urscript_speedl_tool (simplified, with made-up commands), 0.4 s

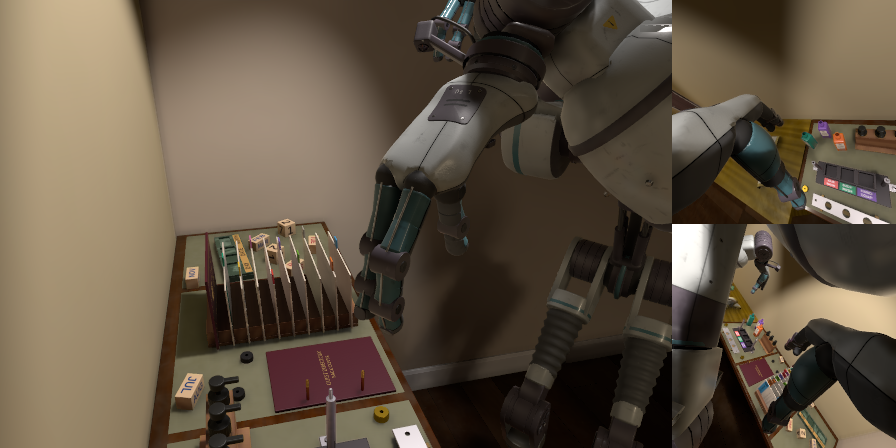R 248 103 1006, -11 98 -14, -62 -17 -77, 119, tips 21 -14 152, 30 130 154, 6 130 155. L 76 220 381, 0 100 1, 63 0 78, 119, tips 21 14 152, 30 -130 154, 6 -130 154. Base. Camera 650, 0 42 91, 100 0 0

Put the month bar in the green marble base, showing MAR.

right: speedl(in_tool([0.000, 0.000, 0.000, 0.00, 0.00, 0.00]), a=5)
right: rq_move(18)
right: set_thumb([0.000, 0.000, 0.000])
right: set_index([-0.011, 0.000, 0.000])
right: set_middle([0.000, -0.085, -0.019])
left: speedl(in_tool([0.000, 0.000, 0.000, 0.00, 0.00, 0.00]), a=5)
left: rq_move(0)
left: set_thumb([0.000, 0.000, 0.000])
left: set_index([0.000, 0.000, 0.000])
left: set_middle([0.000, 0.000, 0.000])
set_base([0.000, 0.000, 0.000])
